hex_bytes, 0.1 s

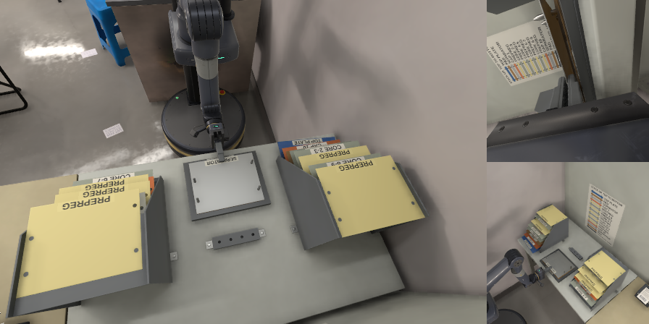R -16 762 391, 23 8 -97, -2 100 8, 5. Base. Camera 798, 7 89 45, 100 -8 0

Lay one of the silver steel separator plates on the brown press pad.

8008067E78007FB7F4F3D800800800
